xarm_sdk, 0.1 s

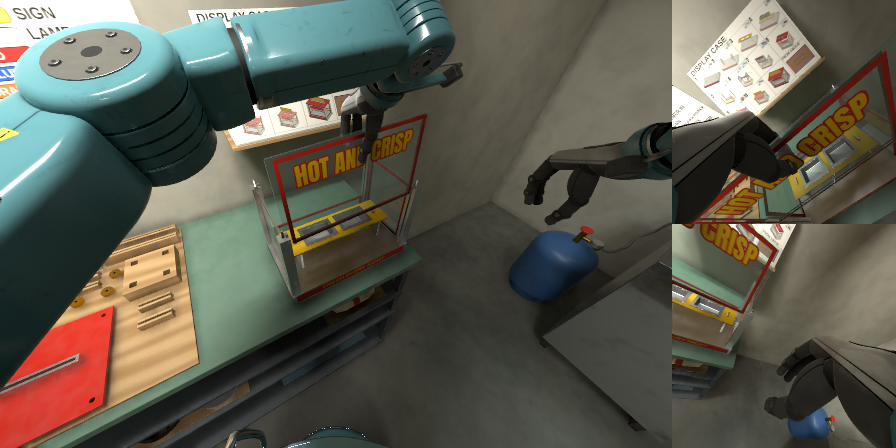R 439 -361 370, 0 0 -100, 100 0 0, 36, tips 15 21 124, 21 72 125, 4 72 126. L 553 -46 411, 1 -2 -100, -84 -54 0, 0, tips 15 -39 125, 20 -52 126, 4 -54 125. Base. Head 0 45. Camera 121 0 644, 71 0 -70, 0 -100 0
right.set_servo_cartesian([439.2, -360.7, 370.4, -180.0, -0.1, 90.1])
right.set_gripper_position(318)
right.move_thumb(14.8, 21.1, 124.4)
right.move_index(21.1, 71.9, 125.4)
right.move_middle(4.3, 72.2, 125.7)
left.set_servo_cartesian([552.6, -45.8, 411.4, -179.9, -1.1, -57.6])
left.set_gripper_position(0)
left.move_thumb(14.7, -39.1, 124.7)
left.move_index(20.0, -52.3, 125.8)
left.move_middle(4.4, -53.6, 125.3)
base.move(0.0, 0.0, 0.0)
head.move(0.1, 44.7)

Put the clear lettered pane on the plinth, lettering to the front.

right.set_servo_cartesian([439.0, -360.5, 370.6, -180.0, -0.1, 90.1])
right.move_thumb(14.9, 20.9, 124.4)
right.move_index(21.1, 71.2, 125.5)
right.move_middle(4.3, 72.3, 125.6)
left.set_servo_cartesian([552.6, -46.7, 385.4, -179.6, -0.7, -57.6])
left.move_thumb(17.6, -56.7, 118.0)
left.move_index(20.2, -40.8, 120.8)
left.move_middle(4.7, -47.6, 122.3)
head.move(0.2, 44.6)
